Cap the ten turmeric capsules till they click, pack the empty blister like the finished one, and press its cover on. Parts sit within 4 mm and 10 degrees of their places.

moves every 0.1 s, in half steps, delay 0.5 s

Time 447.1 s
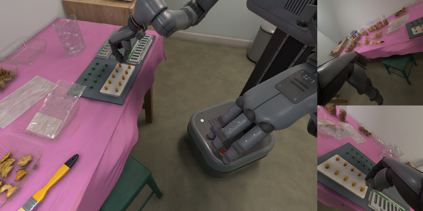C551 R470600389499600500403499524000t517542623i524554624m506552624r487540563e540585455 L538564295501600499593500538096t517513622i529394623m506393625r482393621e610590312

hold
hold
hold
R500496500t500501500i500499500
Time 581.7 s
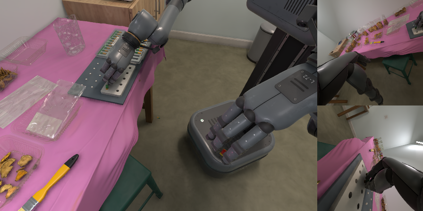C551 R457605369439579490486477404004t516535624i524557626m506554625r487540567e529568476 L538564295500600499593500538096t517513622i529394623m506393625r482393621e610590312

R500480500
R503474508500502497500
R507472517500504493500
R513478532499508484500
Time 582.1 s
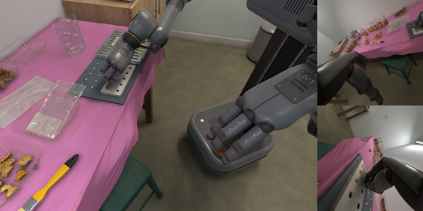C551 R457605369439579490486477404003t516536624i524557626m506554624r487540564e529568476 L538565295501600499593500538096t517513622i529394623m506393625r482393621e610590312

R518488543500512476500
R521496554499514471500
R523498557498514470500
R524500559500514468500
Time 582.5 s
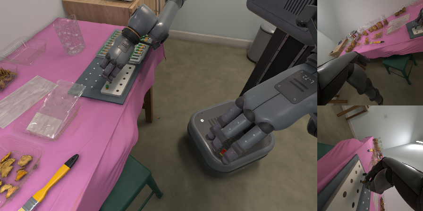C551 R458600371441580491484478404003t516536624i524557626m506554624r487540563e528565479 L538565294501600499593500538096t517513622i529394623m506393625r482393621e610590312

R521498558500514468500
R520498557498516470500
R521500558498516470500
R522502560500514468500
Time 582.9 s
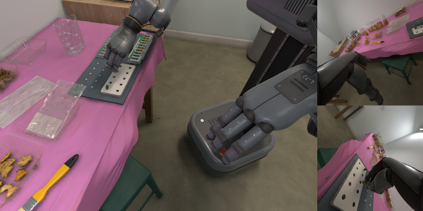C551 R463599382458591495471481406003t516536624i524557626m506554624r487540563e530558487 L538565294501600499593500538096t517513622i529394623m506393625r482393621e610590312

R521500558501514470500
R520504557499514471500
R519508552499514474500e514454524
R515510539500510478500
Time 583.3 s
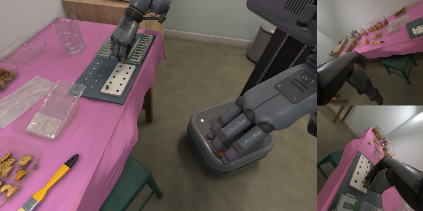C551 R469599395479598498457489411003t516536624i524557626m506554624r487540563e533549496 L538565294501600499593500538096t517513622i529394623m506393625r482393621e610590312

R508512526500506486500
R504512512
R501508504
R500506500502500499500
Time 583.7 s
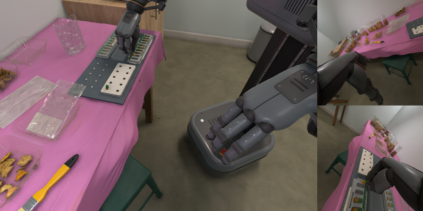C551 R474600407500600498446498416003t516536624i524557626m506554624r487540563e536539502 L538565295501600499593500538096t517513622i529394623m506393625r482393621e610590312

hold
hold
hold
hold
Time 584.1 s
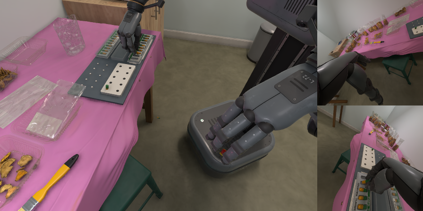C551 R475603411506600498444502417003t516536624i524557626m506554624r487540563e537537503 L538565295501600499593500538096t517513622i529394623m506393625r482393621e610589312

R499506498500510500500
R499514498500518500500t501503500i500496499
R500514500t500501500i500499500
R500508500500504500500t500499500i500501500
Ri500501500m500502500
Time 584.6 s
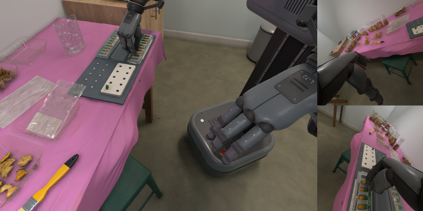C551 R475603411507600498444502417003t516536624i524557626m506554624r487540563e537537503 L538565295501600499593500538096t517513622i529394623m506393625r482393621e610589312

R500500497t500498500i500502500m500503500
R500496497t500497500i500503500m500504500
R499492498t500496500i500504500m500504500
R497486492501498504500t501498499i500504499m500504500r500500502
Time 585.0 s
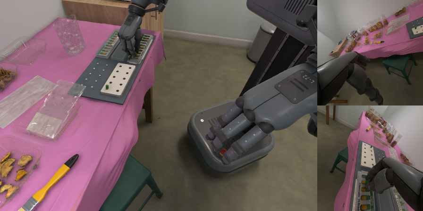C551 R475605410507600498437503422005t516535624i524557626m506554624r487540563e538540503 L538565295501600499593500538096t517513622i529394623m506393625r482393621e610589312

R495480482500494510500t501500500m500503501r500500503
R488478462500490517500i500501499r500500503
R480480443502486523500r500500502
R477484433502484528500i500499500
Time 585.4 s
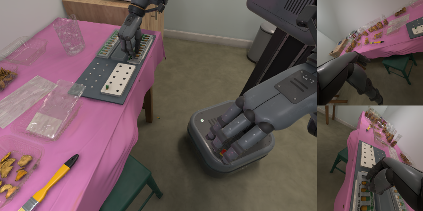C551 R475605410507600498437503422011t516532624i525560626m506558624r487540563e537540503 L538565295501600499593500538096t517513622i529394623m506393625r482393621e610589312

R476490431502482530500r500500501
R475494430502482530500
R477498428502482530500
R476500431503482532500
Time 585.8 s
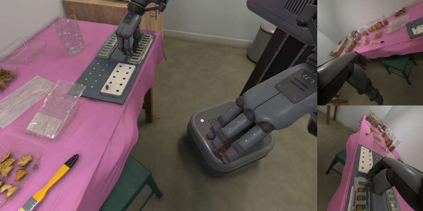C551 R472600402495600498443496418014t516532624i525562625m506561625r487540566e534544499 L538564295501600499593500538096t517513622i529394623m506393625r482393621e610589312

R476500431503482532500
R477500433502482530500
R476500431500480532500
R477502436501482529500
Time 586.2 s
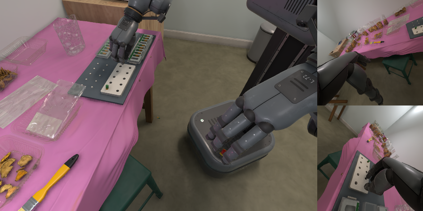C551 R466599387473596498457486411013t516532624i525562625m506561625r487540567e529553490 L538564295501600499593500538096t517513622i529394623m506393625r482393621e610589312

R480504443501484526500
R485506457502488520500
R489510471500492514500
R495508486
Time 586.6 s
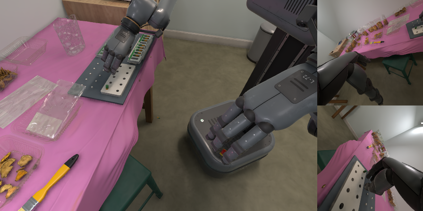C551 R460599372452588495474480406013t516532624i525562625m506561625r487540567e525561479 L538565295501600499593500538096t517513622i529394623m506393625r482393621e610589312

R499506498
R500504500
hold
R500500500
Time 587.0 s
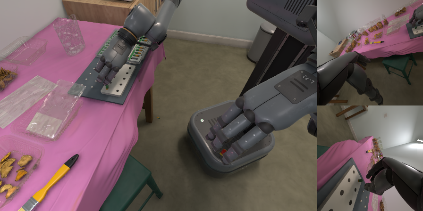C551 R456600362440579491486478403013t516532624i525562625m506561625r487540567e523565471 L538565294501600499593500538096t517513622i529394623m506393625r482393621e610589312

hold
hold
hold
R501516502
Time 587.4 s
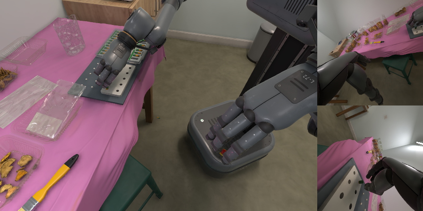C551 R455601361439579490486477404013t516532624i525562625m506561625r487540567e524566470 L538565295501600499593500538096t517513622i529394623m506393625r482393621e610589312

R504530502t500504500i500497500m500497500
R504526502t500506500i499495500m500495500
R501512502t500506500i499494500m500495500
R500504500t500506500i499494500m500494500
Rt501500500i500499500m500494500
Rt501504499i500496499m500499500
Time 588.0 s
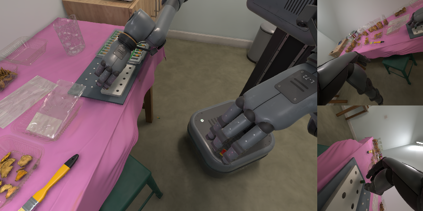C551 R456604362439579490486477404012t516532624i525561625m506561625r487540567e525567470 L538565295501600499593500538096t517513622i529394623m506393625r482393621e610589312

Rt502505498i500495498m500501499r500500498
R500500500r500500497
R500496500
R499488498r500500498
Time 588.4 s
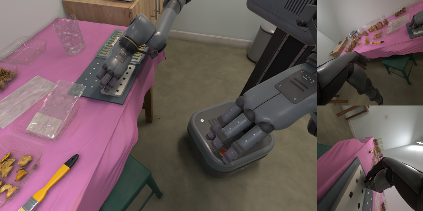C551 R456605362439579490486477404003t516536625i524558626m506554625r487540567e526568470 L538564295500600499593500538096t517513622i529394623m506393625r482393621e610589312

R500480500
R503474508500502497500
R507472517500504490500
R513478532499508481500
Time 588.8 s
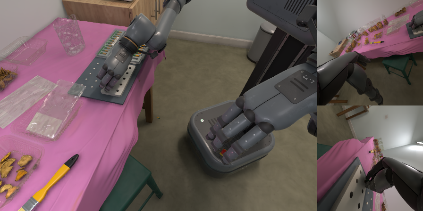C551 R456605362439579490486477404003t516537624i524558625m506555624r487540564e525568470 L538565295501600499593500538096t517513622i529394623m506393625r482393621e610589312

R517486549499512471500
R521496558499514467500
R522498560499514467500
R522500563499514464500
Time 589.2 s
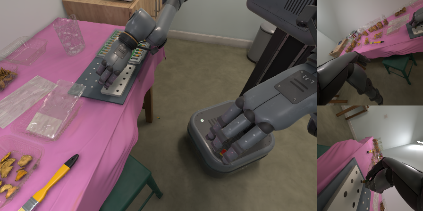C551 R457600363442581491484478404003t516537624i524558625m506555624r487540563e524565472 L538565294501600499593500538096t517513622i529394623m506393625r482393621e610589312

R522500563499514464500
R521502561499514464500
R521500561499516464500e508452539
R522498563500516466500
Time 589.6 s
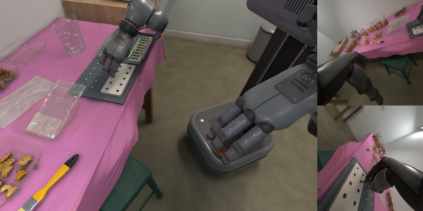C551 R462599375461592495471482406003t516537624i524558625m506555624r487540563e525558482 L538565295501600499593500538096t517513622i529394623m506393625r482393621e610589312

R520502564500514466500
R520506559499514467500
R519510555500512468500
R515510543500510476500
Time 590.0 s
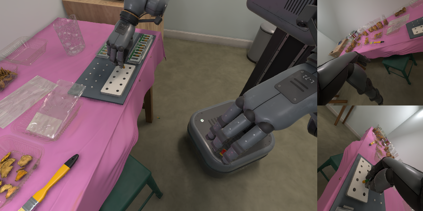C551 R467600389486599497457491410003t516537624i524558625m506555624r487540563e527548491 L538565295501600499593500538096t517513622i529394623m506393625r482393621e610590312

R508512529499506484500
R502510513500504493500
R501510504
hold
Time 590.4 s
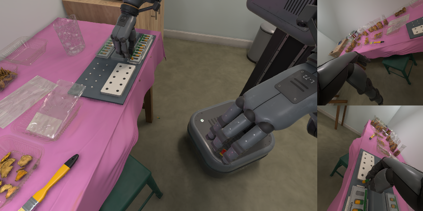C551 R473601402510599497447502415003t516537624i524558625m506555624r487540563e530540498 L538564295501600499593500538096t517513622i529394623m506393625r482393621e610590312

R502502499
hold
hold
R498506501500510500500
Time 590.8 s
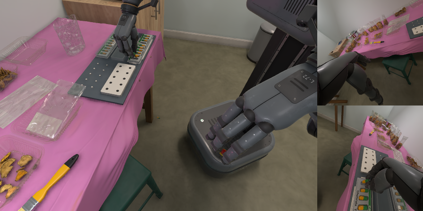C551 R474603406517598496444506417003t516537624i524558625m506555624r487540563e532539499 L538565295501600499593500538096t517513622i529394623m506393625r482393621e610590312

R500514503500520500500t500503499i500497499r500500499
R501514502t500501500i500499500
R500508500500504500500t500499500i500501500r500500501
Ri500501500m500502500r500500501
Rt501498500i500502500m500503500
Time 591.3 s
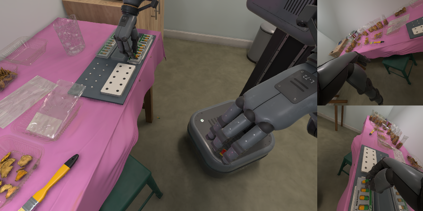C551 R474603406517598496443506418003t516537624i524558625m506555624r487540563e532539499 L538565295501600499593500538096t517513622i529394623m506393625r482393621e610590312

R500496500t501497500i500503500m500504500
R500492500t500495500i500504500m500505501
R500484500t500497500r500500501
R501480502i500501499m500503500r500500502
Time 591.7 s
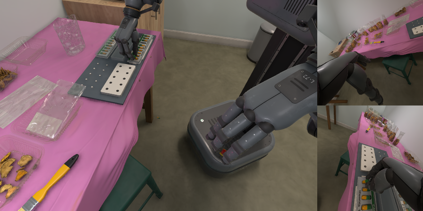C551 R474606406517598494437506423005t516535624i525559626m506555624r487540563e533540499 L538564295501600499593500538096t517513622i529394623m506393625r482393621e610590312

R501478502r500500502
R500482500t501501500i500499499m500501500r500500502
R500488500
Rr500500501
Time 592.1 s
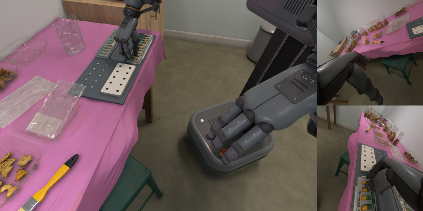C551 R474605406517598494437506423012t516532624i525562626m506559624r487540563e533539500 L538565295501600499593500538096t517513622i529394623m506393625r482393621e610590312

hold
hold
Rt500498500i500502501
Rt499489502i501513503m500494496
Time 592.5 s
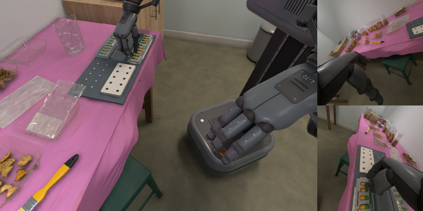C551 R474600406517598494437506423014t517532624i525562624m506561624r487540566e533537500 L538565295501600499593500538096t517513622i529394623m506393625r482393621e610590312

Rt499474502i502528503m500482477
Rt500463499i504537499m500482461
Rt501466496i503530496m500489462
Rt501478496m500500474
Rm500501488
Rm500501495
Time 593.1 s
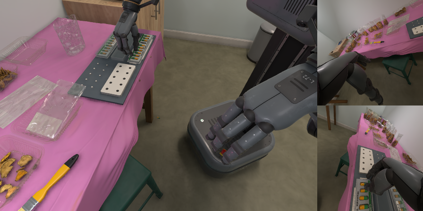C551 R474600406517598494437506423021t516526625i526570627m506558622r487540566e533537500 L538565295501600499593500538096t517513622i529394623m506393625r482393621e610590312

Rm500500498
Re504514499
Re510536498
Re518558495
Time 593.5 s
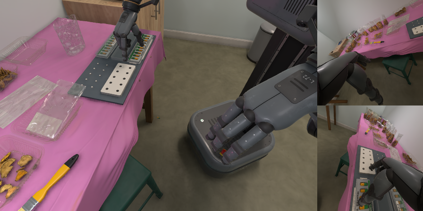C551 R474600406517598494437506423068t517489622i529604624m506543578r487540566e533537500 L538565295501600499593500538096t517513622i529394623m506393625r482393621e610590312

Re519566489
Re520570483
Re523572477
R500502500e524572471
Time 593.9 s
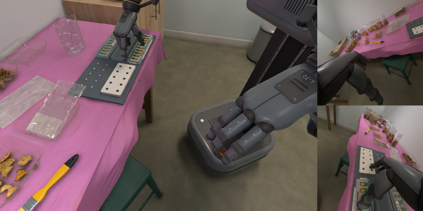C551 R474600406517598494437506423071t517487622i529605624m506544575r487540566e534541500 L538564294501600499593500538096t517513622i529394623m506393625r482393621e610590312

Re525572466
Re524570461
R501500502e524566454
R502500503502502499500t500502501i500497501e524560454
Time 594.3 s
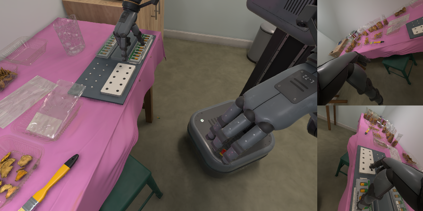C551 R474600406517598494437506423071t517487622i529605624m506544575r487540566e538556497 L538565295501600499593500538096t517513622i529394623m506393625r482393621e610590312

R506502513t500508501i499492501e523536477
R512504524t500511501i499489501
R520502542t500511501i499488500
R528500561t500512501i499489500
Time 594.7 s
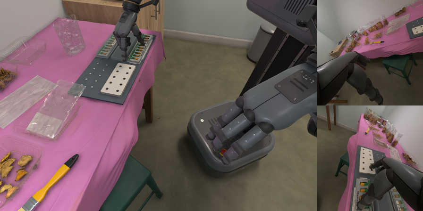C551 R474600406517598494437506423071t517487622i529605624m506544575r487540566e544571488 L538565295501600499593500538096t517513622i529394623m506393625r482393621e610590312

R536496575t500513500i499488500
R541490586t500512500i499488500
R544484591t500510500i499489500
R544482591t500510500i499488500
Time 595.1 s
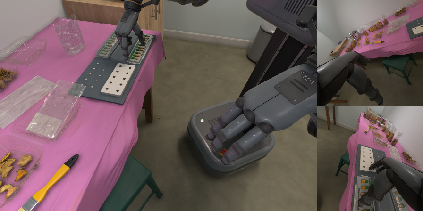C551 R476601410517598494436507423056t517496623i528595625m506544575r487540566e550575488 L538565294501600499593500538096t517513622i529394623m506393625r482393621e610590312

R543482589t500509500i499488500
R543482589500500500500t500507500i499487500
R543484589t499508500i499494500
R546486590t500510500i500495500
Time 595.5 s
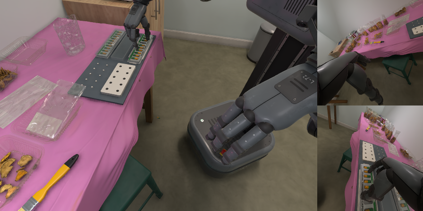C551 R484599427516598494436506423035t517511624i527580625m506544575r487540566e564572498 L538565295501600499593500538096t517513622i529394623m506393625r482393621e610590312

R546490590t500501499i500496499
R547494589t500501499i499495499m500500498r500500498
R549502588t500503500i500499500m500501500r500500501
R551512587502498499500t500503500i500498500m500500499r500500501
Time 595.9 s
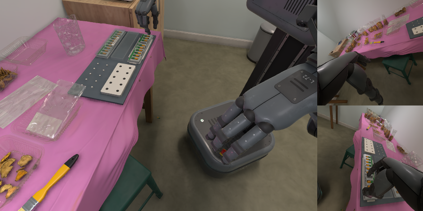C551 R493595446516599494436505423018t517520624i525566625m506544575r487540566e581568503 L538565295501600499593500538096t517513622i529394623m506393625r482393621e610590312

R550526582t500503500m500500499r500500499
R549538578500500500500t500503500i500502500m500500501r500500501
R549552570502502506500t500502500m500500501r500500501
R548562562505502511500r500500501e560518453
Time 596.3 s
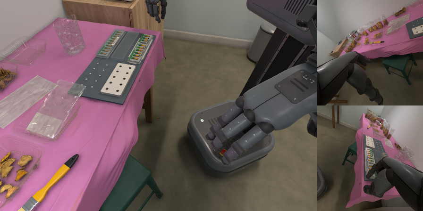C551 R503593466516599494436505424011t517525623i525561624m506544574r487540565e596566503 L538565295501600499593500538096t517513622i529394623m506393625r482393621e610590312

R548572552509504516500e561524440
R544580542509506520500
R541586535512508524500
R538590527512508528500
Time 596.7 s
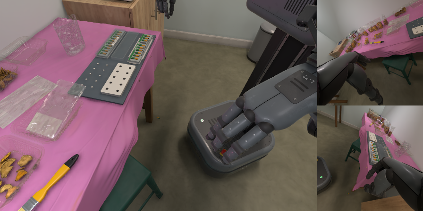C551 R514600483515599494436505423007t517529623i525561625m506544574r487540566e609565499 L538565295501600499593500538096t517513622i529394623m506393625r482393621e610590312

R534594520513508530500e551504433
R530596515515508531500
R526598509513508532500
R521600502512508531500
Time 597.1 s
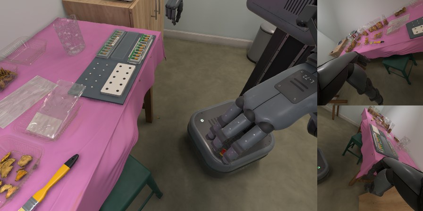C551 R523616494501600499433500426007t517530623i525563625m506544575r487540567e622569485 L538565295501600499593500538096t517513622i529394623m506393625r482393621e610590312

R512602496511506526500
R506600491510506522500e487524468
R500590486507504517500e485518489
R496578483506504513500e483514504
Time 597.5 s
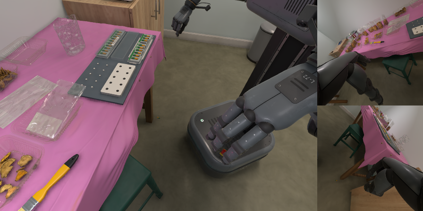C551 R530637498479597510429491430007t517530623i525563625m506544575r487540567e630571470 L538564295501600499593500538096t517513622i529394623m506393625r482393621e610590312

R490558485503502508500e484508516
R491540487502500503500e486502522
R492526489e489500520
R495516493e495500513
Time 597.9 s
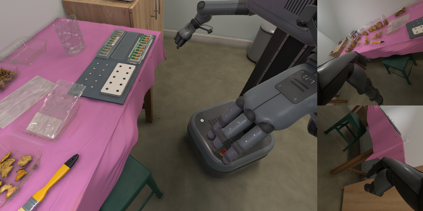C551 R532658498462591518428483433007t517530623i525563625m506544575r487540567e628576463 L538565294501600499593500538096t517513622i529394623m506393625r482393621e610590312

R498506497e499500508
Re501498504
hold
R500500500
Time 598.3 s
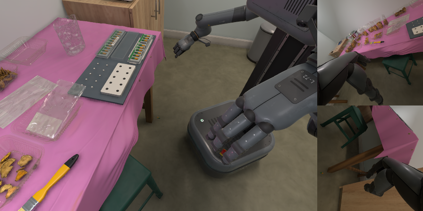C551 R530670494457588521428481433007t517530623i525563625m506544575r487540567e625577466 L538564295501600499593500538096t517513622i529394623m506393625r482393621e610589312

hold
R500504500 L500504500
R500510500e500510500 L500510500e500510500
R500516500e500520500 L500518500e497518500
